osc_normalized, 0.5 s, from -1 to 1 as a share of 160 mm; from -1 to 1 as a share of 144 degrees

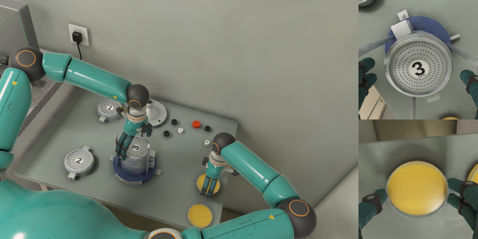R 472 -289 37, 0 0 -100, -100 -2 0, 79, tips 0 -50 146, 12 46 147, -12 46 147. L 456 -4 137, 1 1 -100, 93 -38 0, 115, tips 0 67 146, 12 -66 147, -12 -65 147. Base. Camera -141 -252 999, 66 12 -74, 31 -94 12

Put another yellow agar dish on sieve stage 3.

[-0.009, 0.091, 0.577, 0.000, -0.001, 0.010, -0.02, 0.000, 0.000, 0.000, 0.000, 0.000, 0.000, 0.000, 0.000, 0.000, -0.068, 0.173, 0.676, 0.000, 0.000, -0.088, -0.82, 0.000, 0.000, 0.000, 0.000, 0.000, 0.000, 0.000, 0.000, 0.000, 0.000, 0.000, 0.000]
